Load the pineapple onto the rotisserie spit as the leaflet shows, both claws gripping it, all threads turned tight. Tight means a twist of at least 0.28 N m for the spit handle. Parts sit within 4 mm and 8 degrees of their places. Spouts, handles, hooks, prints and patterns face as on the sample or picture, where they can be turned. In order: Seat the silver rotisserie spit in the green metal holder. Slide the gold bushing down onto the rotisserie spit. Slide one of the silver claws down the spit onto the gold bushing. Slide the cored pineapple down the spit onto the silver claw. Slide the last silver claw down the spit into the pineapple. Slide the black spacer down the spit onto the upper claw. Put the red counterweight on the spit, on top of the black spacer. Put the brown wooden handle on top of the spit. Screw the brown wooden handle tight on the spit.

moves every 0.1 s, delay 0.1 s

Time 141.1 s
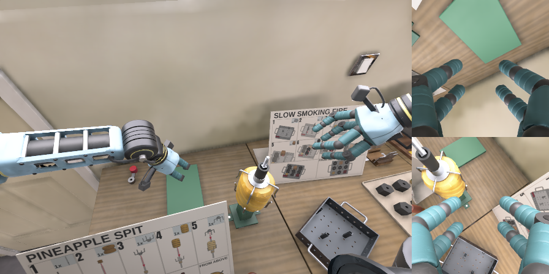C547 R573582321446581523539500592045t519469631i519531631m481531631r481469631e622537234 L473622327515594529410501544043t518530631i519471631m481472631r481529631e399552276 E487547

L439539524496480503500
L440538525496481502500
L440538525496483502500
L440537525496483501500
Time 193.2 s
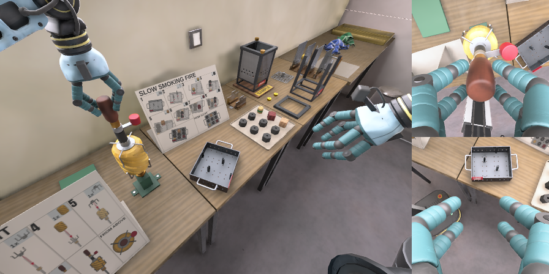C547 R573581321446581523539500592045t519469631i519531631m481531631r481469631e622537234 L437568340500600500584500555027t518522631i519479631m481478631r481521631e403532274 E487547

L499499498500433500500e502493498
L499499498500433500500
L499500498500432500500
L499500498500432500500
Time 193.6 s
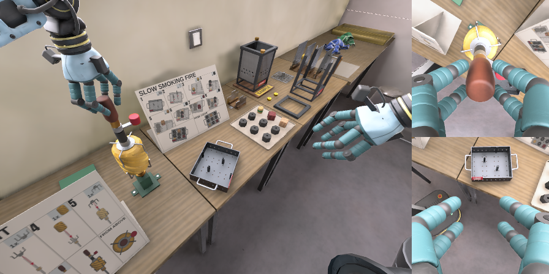C547 R573581321446581523539500592045t519469631i519531631m481531631r481469631e622537234 L437568340500600500516500599027t518522631i519479631m481478631r481521631e403529273 E487547

L499500498499432500500
L499499499500432500500
L499499499500432500500
L499500499500432500500e503492498
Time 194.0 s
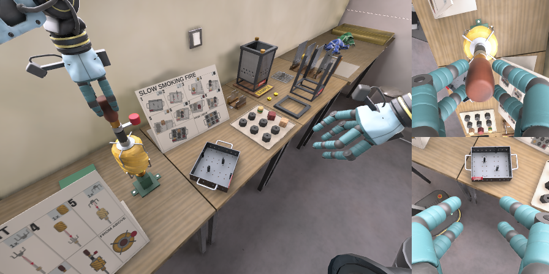C547 R573581321446581523539500592045t519469631i519531631m481531631r481469631e622537234 L437568340500600500438500578027t518522631i519479631m481478631r481521631e404528272 E487547

L499500498500432500500
L499499498500432500500
L500499498500432500500t500494500i500504500m500505500r500495500
L499499499500433499500
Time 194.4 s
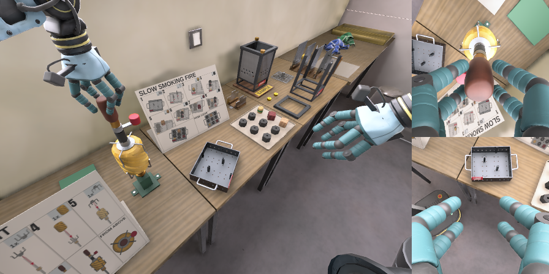C547 R573581321446581523539500592045t519469631i519531631m481531631r481469631e622537234 L437568340500600500401500516027t518522631i519479631m481478631r481521631e404525272 E487547

L499500499500436499500t500494500i500504500r500495500
L499500498500455499500t500494500i500504500m500505500r500495500
L499499498500481500500t500499500i500504500m500500501r500495500
L499500498500516500500t500498499i500500501m500501500r500499500
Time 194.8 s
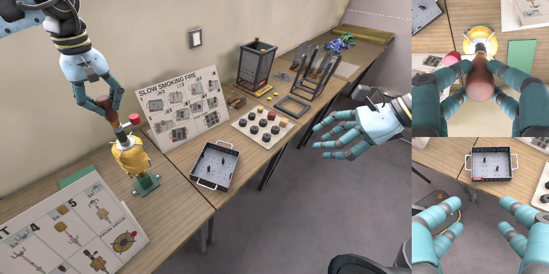C547 R573581321446581523539500592045t519469631i519531631m481531631r481469631e622537234 L437568341500600500423500436016t518515632i519483631m481483631r481516631e405524271 E487547

L499501499500543500500t500492496i500510496m500512495r500490495
L499501499500559500500t500485493i500521490m500523489r500479490
L499501499500564500500t500482491i500528485m500528485r500472485
L499500498500565500500r500474486e499504501
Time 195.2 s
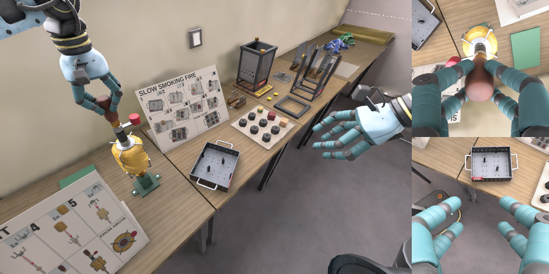C547 R573581321446581523539500592045t519469631i519531631m481531631r481469631e622537234 L437568341500600500405500468010t519512630i519486630m481486630r481513630e405525272 E487547

L499500498501566500500t499484493m500525487r500476487
L500500498501566500500
L499500498500566500500
L499500499500565500500
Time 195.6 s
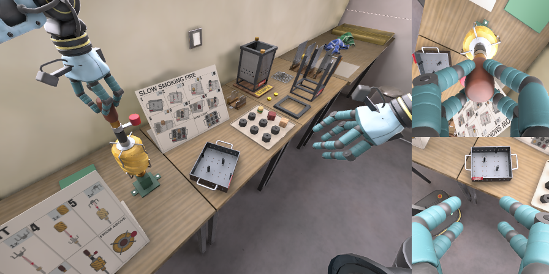C547 R573581321446581523539500592045t519469631i519531631m481531631r481469631e622537234 L437568340500600500411500546008t520511630i519486630m481487630r481511630e404527272 E487547

L499500499500565500500
L499500498500565500500
L499500498500566500500
L499500498500566500500
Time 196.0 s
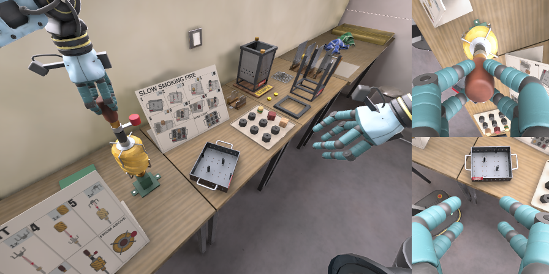C547 R573581321446581523539500592045t519469631i519531631m481531631r481469631e622537234 L437568341500600500471500596008t520511630i519486630m481487630r481511630e403529273 E487547

L499500498501562500500
L499500498501543500500
L499500498500522500500
hold
